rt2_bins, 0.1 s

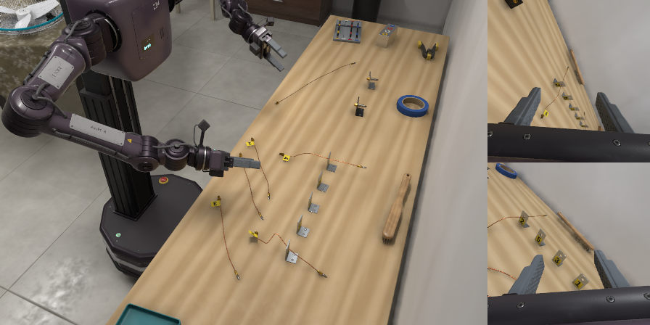R 579 -240 166, 85 47 -22, 50 -63 60, 68. L 492 210 226, 88 -31 -37, 21 -45 87, 75. Base. Camera 906 -1025 951, -30 67 -68, 91 41 0

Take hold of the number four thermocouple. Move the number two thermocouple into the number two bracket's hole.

0 135 119 121 132 132 110 115 136 120 124 139 125 127 90 128 128 128
